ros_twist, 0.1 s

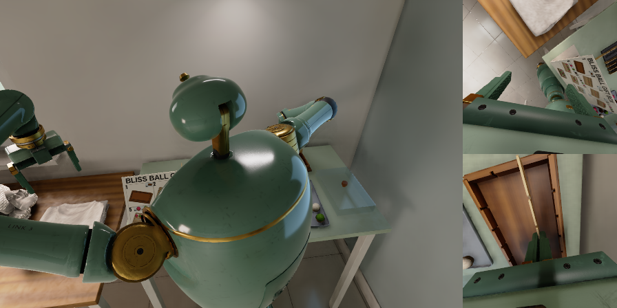R 283 -652 66, 0 0 -100, 79 -61 0, 2. L 425 277 433, 0 0 -100, 0 -100 0, 110. Base. Camera -295 303 891, 56 -56 -61, -72 -69 -3

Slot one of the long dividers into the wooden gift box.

right_twist: {linear: {x: -0.009, y: 0.013, z: -0.020}, angular: {x: 0.04, y: 0.00, z: -0.05}}
right_gripper: {position: 0.000}
left_twist: {linear: {x: 0.000, y: 0.000, z: 0.000}, angular: {x: 0.00, y: 0.00, z: 0.00}}
left_gripper: {position: 0.110}
cmd_vel: {linear: {x: 0.000, y: 0.000}, angular: {z: 0.00}}
